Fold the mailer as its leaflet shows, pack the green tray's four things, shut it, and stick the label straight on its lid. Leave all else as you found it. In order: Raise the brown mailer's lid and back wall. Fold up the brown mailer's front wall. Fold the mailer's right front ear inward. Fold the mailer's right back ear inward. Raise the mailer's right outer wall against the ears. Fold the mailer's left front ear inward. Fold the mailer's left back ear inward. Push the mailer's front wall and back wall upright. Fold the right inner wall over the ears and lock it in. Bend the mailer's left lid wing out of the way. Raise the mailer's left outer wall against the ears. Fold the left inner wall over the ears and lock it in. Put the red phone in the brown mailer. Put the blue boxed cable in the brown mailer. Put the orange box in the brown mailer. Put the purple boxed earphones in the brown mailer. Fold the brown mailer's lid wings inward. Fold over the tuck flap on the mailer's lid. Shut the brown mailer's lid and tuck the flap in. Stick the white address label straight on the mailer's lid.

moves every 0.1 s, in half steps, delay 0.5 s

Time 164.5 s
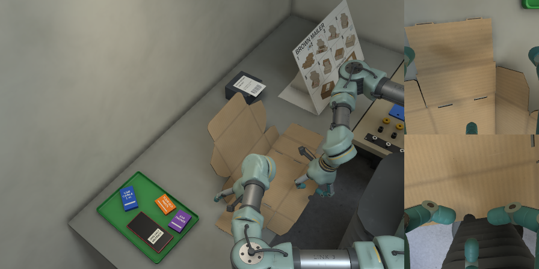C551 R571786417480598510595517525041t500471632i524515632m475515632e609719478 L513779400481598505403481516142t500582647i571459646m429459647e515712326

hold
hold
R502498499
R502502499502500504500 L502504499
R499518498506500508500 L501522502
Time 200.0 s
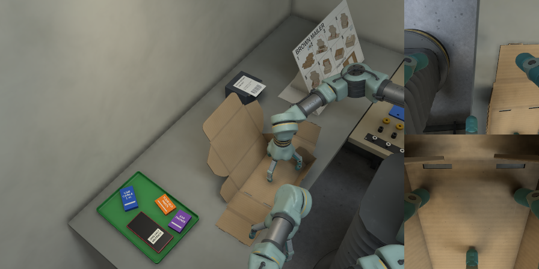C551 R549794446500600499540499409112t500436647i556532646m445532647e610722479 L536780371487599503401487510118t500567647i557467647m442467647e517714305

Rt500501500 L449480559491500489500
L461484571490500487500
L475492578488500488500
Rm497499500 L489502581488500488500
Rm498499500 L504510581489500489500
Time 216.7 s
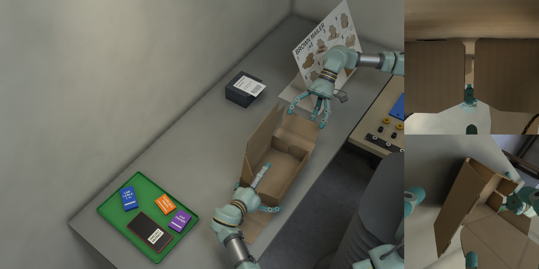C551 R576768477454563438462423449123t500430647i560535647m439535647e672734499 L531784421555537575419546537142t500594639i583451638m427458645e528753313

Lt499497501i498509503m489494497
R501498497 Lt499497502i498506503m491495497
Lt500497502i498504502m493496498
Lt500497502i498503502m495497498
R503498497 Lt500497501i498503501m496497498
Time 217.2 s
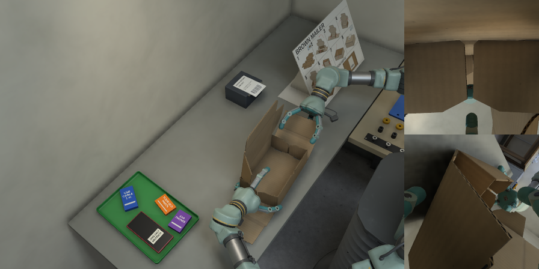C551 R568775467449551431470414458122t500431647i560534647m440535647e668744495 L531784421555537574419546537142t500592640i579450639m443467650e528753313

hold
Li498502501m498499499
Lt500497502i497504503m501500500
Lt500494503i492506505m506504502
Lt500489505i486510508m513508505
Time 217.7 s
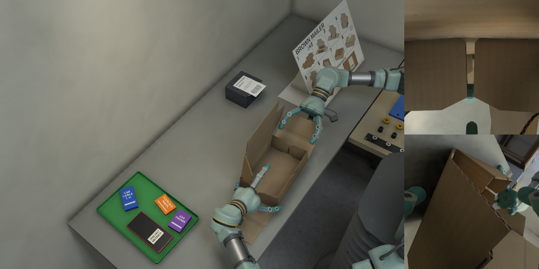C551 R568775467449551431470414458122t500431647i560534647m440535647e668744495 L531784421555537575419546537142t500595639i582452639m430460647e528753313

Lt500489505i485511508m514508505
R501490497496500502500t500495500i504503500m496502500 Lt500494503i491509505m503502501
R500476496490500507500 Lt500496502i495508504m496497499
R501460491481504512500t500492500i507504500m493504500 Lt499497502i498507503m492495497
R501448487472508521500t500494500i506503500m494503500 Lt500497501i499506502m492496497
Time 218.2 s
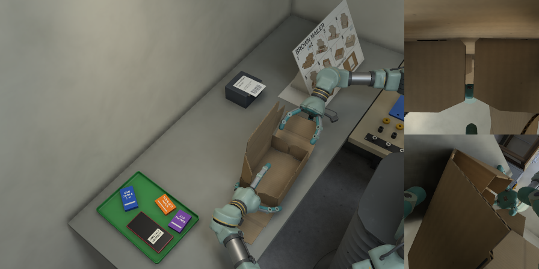C551 R568776467449551431470414458122t500431647i560534647m440535647e668744495 L531784421555537575419546537142t500594639i582451638m429459646e528753313

R505446485466512527500t500495500i505502500m495503500 Lt500497501i499505502m494497497
R505452485463514531500t500497501i504502500m496502500 Lt500498501i498504502m495497498
R505464485464516533500t500496500 Li498503502
R503476486464516533500m499501500 Lm497498499
R501488487465514530500 L502498499500500500500
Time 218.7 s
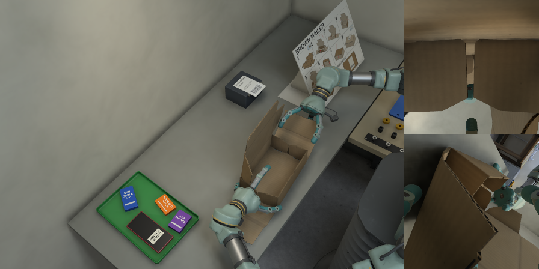C551 R568774466448549430471413461130t500426646i563537647m437536647e669745495 L531784421555537575419546537142t500593640i580451639m436463649e528753313

R499494487467508529500 Lt500497502i495504503m501500500
R496502491472504525500t500503501i495497500m504497500 L502498499t500494503i491506505m506504502
R492510497477502523500 Lt500491504i487509507m511506504
R490516502483500516500t500504501i493496500m507496500
R488518503t500512503i491495503m509495503 Lt500494503i490507506m503502501
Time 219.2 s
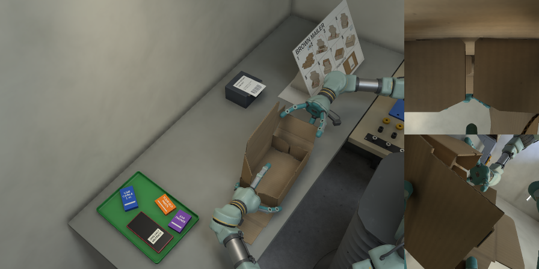C551 R568764464434519427488402486142t500415646i571541646m429541647e676753490 L531784421555538574419546537142t500594639i583451638m427458645e528753313

R487520501t500521504i481489504m520489504 Lt500495503i492507506m499499500
R486520497499498503500t500531504i467481502m533481502 Li492506505m497499499
R482518494503500497500t500526502 Lt500495503i494506504m496498499
R479514492511500491500t500525499i473484495m528484495 Li495505503m496498498
R478512490517498484500t500529493i475486488m526484488 Lt500496502i497504502m495497498
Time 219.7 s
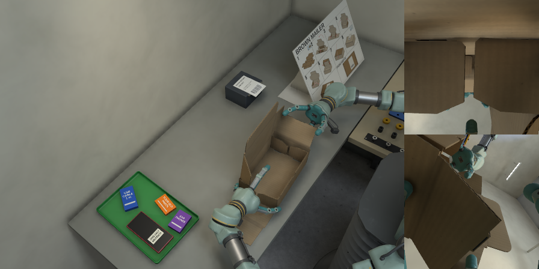C551 R568764464430495429503400504140t500417646i565538647m434538647e676763484 L530784420555538574419546536142t500594639i582452638m435462648e528753313

R477510488523494477500t500530491i477487486m524485486 Li498503502m495497498
R477510486530492472500t500524491i483491489m516489489 Li499503501
R477506488534488468500t500519491i486491480m513491481 Li499502501
R480502489538486467500t500511495i493495487m505496489
R482502488538484467500t500496502i509505503m490505503 Lt500494503i496504503m502501501
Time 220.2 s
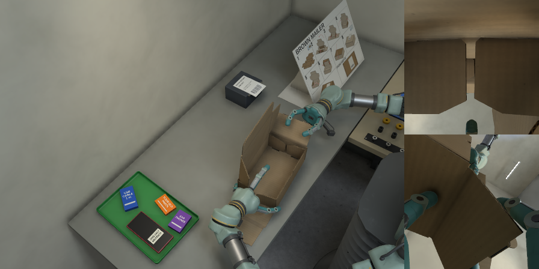C551 R565768465430496429503400503068t500447650i531518649m468520649e673764483 L530784420555538574419546536142t500595639i581452639m432461647e528753313

R483504486541484468500t500494498i518512505m482511505 Lt499491504i494507504m506503502
R484508483542484467500t500484501i529517516m472517515 Lt499488506i489510507m511506504
R485512480544488466500t500490494i516509502m484509501 Lt499485507i483513509m516509505
R485516480546492465500t500486501i514508507m487508507 Lt499484507i481514509m515509504
R488518481539496470500t500484505 Lt499486506i483513508m510506502
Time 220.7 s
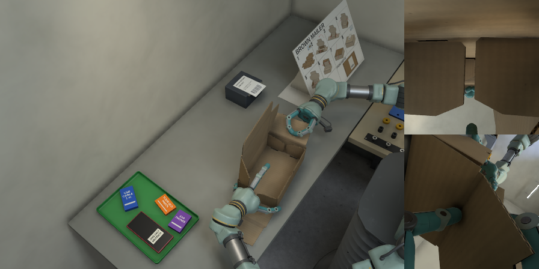C551 R561771463436523427485403483007t500479639i506502628m493503628e667755489 L530784421555538575419546536142t500596638i582452638m428458646e528753313

R493514488527500482500t500485507 Lt499489505i487512507m501501500
R496512491515500489500t500486506 Lt499492504i492510505m493496498
Rt500488504 Lt499494503i495508504m488493497
R498514494t500488503 Lt499495503i497507503m488493497
R498514496500500500500t500488504 Lt499495503i498505503m490494497
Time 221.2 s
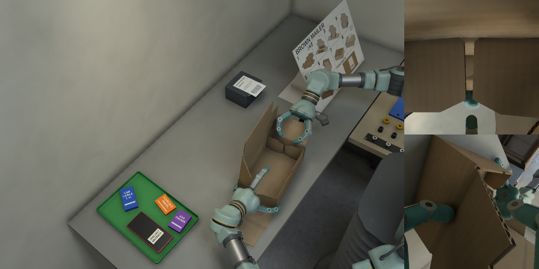C551 R558774460452555432467417455052t500468634i530517638m470517638e658742495 L530784420555538575419546536142t500593639i580452639m443467650e528753313

Rt500488505 Lt499496503i498504502m493496497
Li498503502m494497498
Rt500487507 Lt500496502i498503501m496497498
Rt500486508 Li499502501m497498498
Rt500486509 Lm498499499
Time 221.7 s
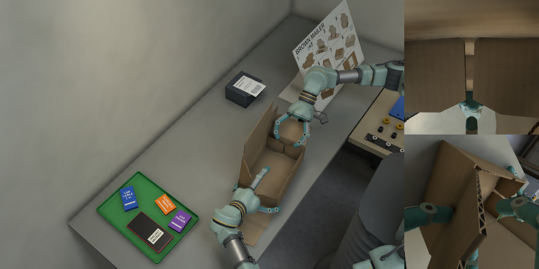C551 R558774460457567440460426445059t500469633i535520642m465520643e653737496 L530784420555538575419546536142t500595638i581452639m436463649e528753313

Rt500485509 Lt500495503i497504503m501501500
Rt500484509 Lt500492504i492506505m506504502
R497512493 Lt500489505i488509507m511506504
R502512488500502500500t500483509 L505498502502504499500t500486506i484511508m515509505
R510508483500506500500 L505498502502506499500t500488506i485511508m510506504
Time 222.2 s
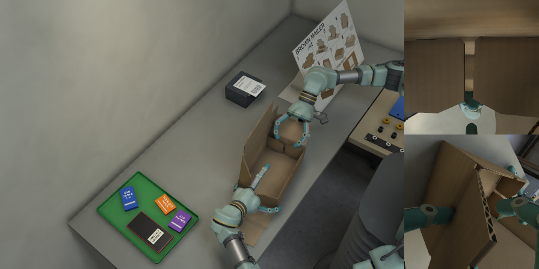C551 R558774460457567440460426446059t500469633i535520642m465520643e654737496 L530784420555538575419546536142t500595638i582452638m428458645e528753313

R520504474498512501500t500482508 L505496502501508497500i487511507
R528496469499518503500 L507496501501512497500t499491505i489511507m500500501
R533482471499522503500t500499501 L506496499499512498500t499493504i492510506m496497499
R535482470499522503500t500504501i500500501m499500501 L508496499500512500500t499496502i494509505m492495497
R530482479492512508500t500501504i504503504m495503504 L506496499500508500500t499498501i494508504m491495496
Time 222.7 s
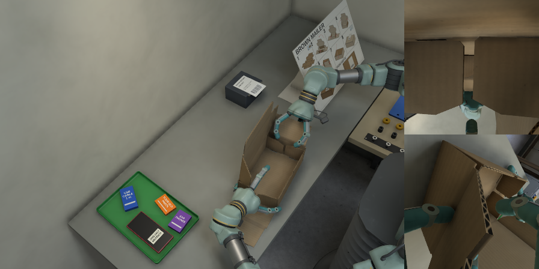C551 R558774460457567440460426446058t500469635i535520642m465520643e654737496 L530784420555538575419546536142t500594639i581452639m437463648e528753313

R521482493483496516500t500505503i501501503m498501503 Li494507504m491495496
R513482505473490522500t500496503i508505503m492504503 L503498501502502499500t500499500i494506504m493496497
R505484513465490526500t500500502i503502501m497502501 Li494504504m495497498
R504486514463496526500t500491501i510506501m490506501 Lt500499501i495504504m496498499
R502488514461500525500t500497500i504502500m497502500
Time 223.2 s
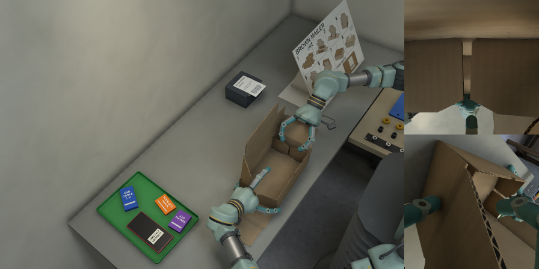C551 R562773455450567445455426450071t500451644i536520643m465520643e662738497 L531784420560538570422547541142t500592641i583450638m438464650e527752316

R503488516461502525500t500489499i510505500m491505500
R500488520458502524500t500494500i504502500m497502500 Lt500497501i490507506m504502501
R499488522457502522500t500488499i510505500m490506500 Lt500493503i485510508m510506503
R499488522457502522500i502501500m497501500 Lt500491504i482512509m514508504
R500486522458504520500t500491499i508505500m491505500 Li485510508m509505503
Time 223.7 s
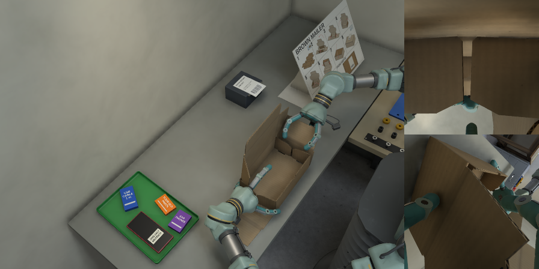C551 R565770456444551434466414463086t500446648i543525647m457525647e669743496 L531784420562538569423547544142t500593640i584450637m428458645e527752317

R500486522461504516500t500492500i504503500m496502500 Lt500493504i487509508m503502502
R499484518465504515500t500493499i509505499m492505499 L505496502t500495503i490509507m497498500
R498486516469504515500t500492499i506504500m492505499 Lt500496502i493508505m494496498
R498488510474504515500t500496499i508504500m489507499 Lt500497501i495507504m493496497
R498490505478504514500t500495500i510506500m483509498 Li497506503m493496497
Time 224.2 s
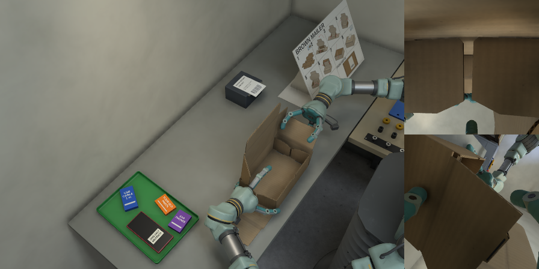C551 R565767460438523425479403488112t500431647i553530647m447531647e671752491 L531784420562538569423546544142t500593640i581451638m435463648e527752317

R497492499485504511500t500496500m485508497 Lt500497502i498505502m494497498
R498492494t500498501m489506497 Li499504502m495497498
Rt500502501 Li499504502
Rm498501499 Lt500496503m498499499
R498496496t500504502m501500500 Lm498499499
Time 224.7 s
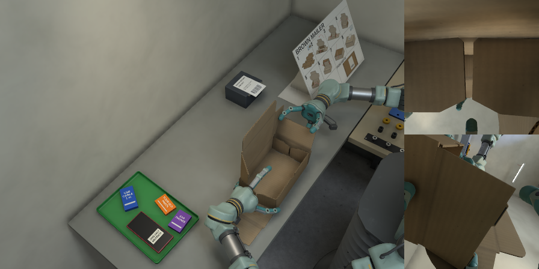C551 R565764464435500424489401510135t500418645i563536647m438536647e671759487 L531784420562538569423546543142t500594639i581451639m434462648e527752317

Rt500504502m502499501 Lt500493504i496505503m502501501
Rt500505502m505497502 Lt500490505i491508505m508504503
Rm505497502 Lt500486506i486511507m514508505
Lt500485507i484513509m516509505
Rt500504501
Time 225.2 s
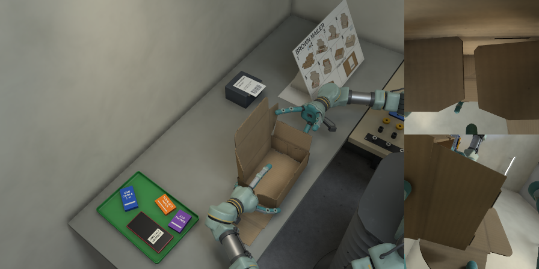C551 R565763464434492426493402516142t500415645i571541647m423545644e670762485 L531784421561538570423546543142t500596638i583451638m428458645e527752317

Rm500499499 Lt499488506i486514508
Lt499490505i489513507m499500500
R500500496497502503500t500504501i498499501m501499500 Lt499494503i494511505m492495498
R505506496493506503500t500512504i484491505m514491505 Lt499496503i497509504m489494497
R506512498488510503500t500525505i468481506m530482506 Lt499496502i498508503m489494496
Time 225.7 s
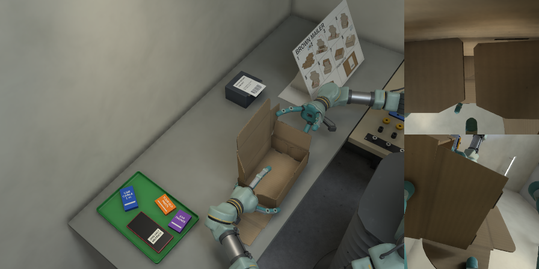C551 R564763464434493426493402516142t500418646i571541647m429542647e670762485 L531784420561538570422546543142t500593639i580450639m439464649e527752317

R504516498485512500500t500535504i456475502m543475502 Lt499496502i498505502m491495496
R500518500483512496500t500529501i465479498m535479498 Li498504501m493496497
R496518500482508493500t500520497i477486494m523486494 Li498503501
R495514498490502487500t500484495i524514495m476513495 Lt500497502i498503502m497498499
R489506494502494480500t500474494i532519497m468518497 Lm498499499
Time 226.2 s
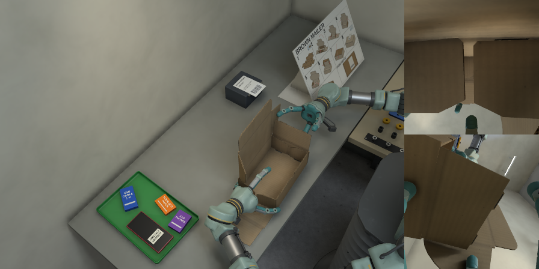C551 R565764464433492426493402517140t500421647i567539648m434539648e671762485 L531784420561538569423547543142t500595639i581451639m438464649e527752317

R484500487515486474500t500473495i528517498m472517498 Lt500496502i495504503m501500500
R479494481524482470500t500482496i513508498m487508498 Lt500495503i491506506m504502502
R480496478530480472500t500494498i501501499m497502499 Lt500491504i486510508m511506504
R486498478534478479500t500500499m499500499 Lt500488506i482513510m515509505
R492502477540476487500t500514502i496498500m503498500 Lt500490505i484512509m510506503
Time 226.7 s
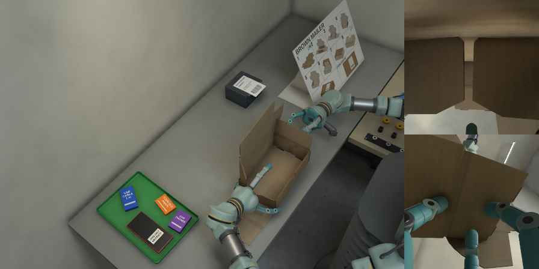C551 R564767464428487431491404527054t500456649i527515649m473515649e673766482 L531784421562537569423547543142t500595639i583451638m428458645e527752317

R497504477544478496500t500514503i501500500m500499500 Li486512508m504503501
R502506480545480505500t500517503 Lt500494503i489512507m497499499
R505508481545484509500m501499501 Lt500496502i491510506m493496498
R505510485543488510500m502500501 Lt500497502i492509506m491495498
R503508488539492505500t500504500m503500501 Li494508505m492495497
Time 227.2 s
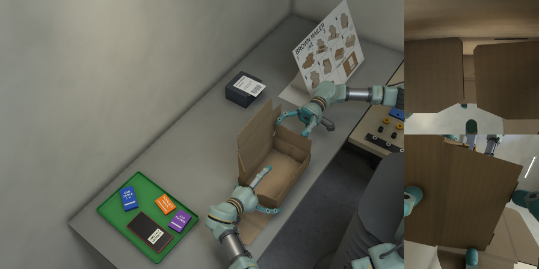C551 R561768461436510424472405511114t500429644i553531647m446531647e667756489 L531784420562538569423546543142t500593639i582450638m436463648e527752317

R498508490536494498500t500503500m503500501 Lt500497502i494506505m494496498
R493508490536496487500t500503500m503501501 Lt500498501i494506504m495497497
R488512488536498478500t500503500 Li495505504
R485514485540498472500m503500501 Lm497498499
R486514487537500474500m502500501 Lm498499499
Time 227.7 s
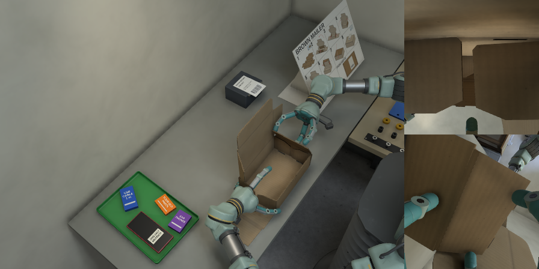C551 R561771458445533423473406479107t500447647i554531647m439533646e664748493 L531784420562538569423546544142t500594639i583450637m435463648e527752317

R489510489527500482500t500501500
Rt500494500i494496500m507497501 Lt500497502i492506505m502501501
Rt500496500i490494501m510494501 Lt500493504i487510508m509505504
Rt500497500m509495501 Lt500488505i480514510m517510506
Rt500501500i492495501m508496501 Li482513510
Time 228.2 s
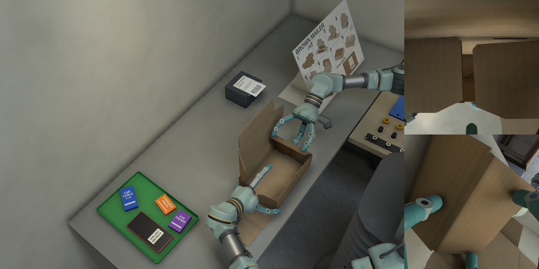C551 R560774457451556433466417456105t500451647i554532647m439535646e660741496 L531784421562537569423547544142t500594639i584450637m428458645e527752317

Rt500504500i493495500m506496501 Lt500492504i486511508m506503502
Rt500505500i492495500m506496500 Lt500493503i487512508
Rt500506499i491494499m507496499
Rt500506499i494496499m505497499 Lt500495502i491511506m495497498
Rt500508499i494495499m505497499 Lt500496502i493509505m492496497
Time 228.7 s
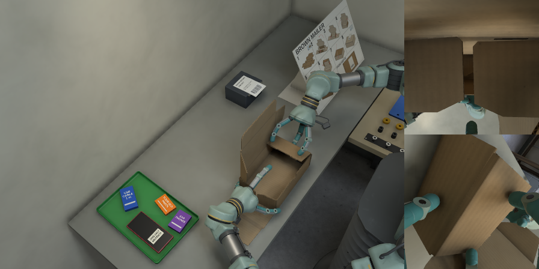C551 R559776456456567440460426447097t500448647i549529647m447531647e655737497 L531784420562537569423546544142t500593640i582451638m434462648e527752317

R501498497502500499500t500508499i494495499m505497499 Lt500497502i496507504m490495497
R500506496507502495500t500508499i494495499m505497499 Lt500497502i497505503m491495497
R498514494515506489500t500510496i492494499m506496499 Lt500497502i498504502
R497518493522508484500 Lt500497502m496497498
R496518491524506481500t500507496i493495499m504497500 Li498503502
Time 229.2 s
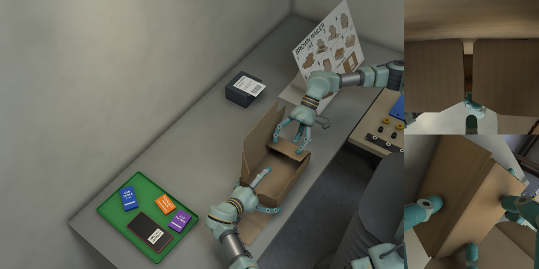C551 R559776456456567440460426447082t500452646i541525647m455526647e655737497 L531784421562537569423546544142t500593639i580450639m440465650e527752317

R496516491523502482500t500506496i494495498m504498500 Lm497499499
R496514491520500485500i495496497m503498500 Lm498499499
R498510494513500490500t500504497i496496497m503498500 Lt500495503i494505504m502502501
Lt500492504i490507506m508505503
R500502496 Lt500490505i488509507m511506504
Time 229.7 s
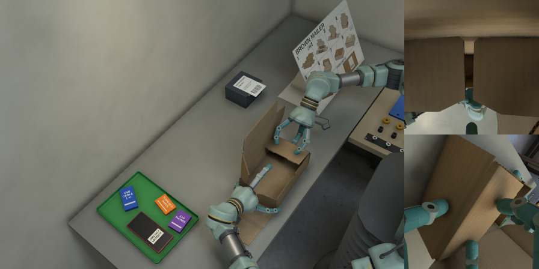C551 R559778456458572445456431443067t500461643i535522646m462522646e654735497 L531784421562537569423546543142t500595639i582451638m429459646e527752317

Lt500492504i489509506m508504503
Lt500495503i492508505m501500501
Lt500496502i494507504m496498499
R500502496503500497500 Lt500497501i496506503m493496497
R500504496513500490500 Li497505502m494497497
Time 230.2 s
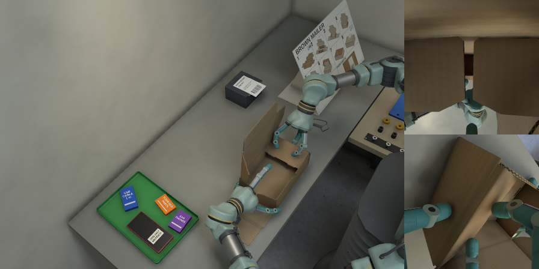C551 R558780456464582455449442436057t500465639i530518643m465521646e648732497 L531784420561538569423546543142t500594639i582451639m429459646e527752317

R498508494523500482500t500503499 Lt500497501i498504502m495497497
R497510493531500476500 Li498503502m496498498
R497514493537500469500i499499499 Lt500497502i497504503m498499499
R497518493541500468500 Lt500496503i494505504m502501501
R499522494542500465500 Lt500494503i492506505m505503502
